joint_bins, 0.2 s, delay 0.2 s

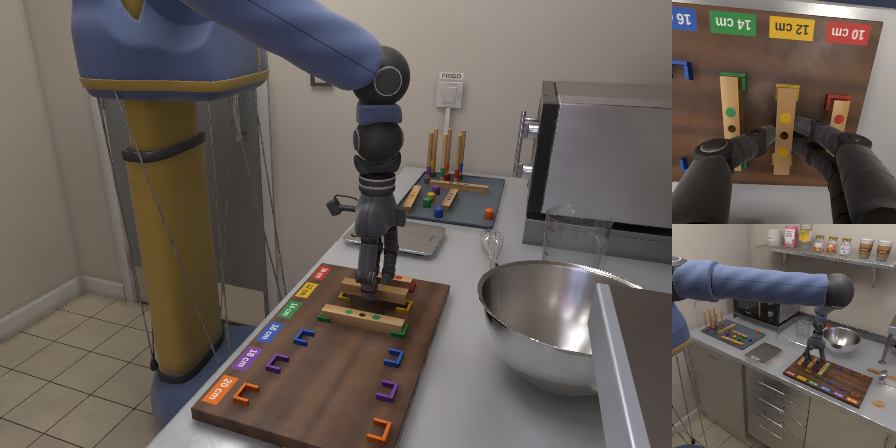R joints 93 68 -121 96 -60 -1 32, 663 -596 62, 0 2 -100, 8 100 2, 17, tips 0 -20 176, 15 20 178, -15 19 178. Torso joints 915. Base. Camera 809 -1371 498, -25 89 -38, 96 27 0

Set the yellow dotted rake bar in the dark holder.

126 127 128 127 130 128 127 4 128 128 128 128 128 128 128 128 128 128 128 128 128
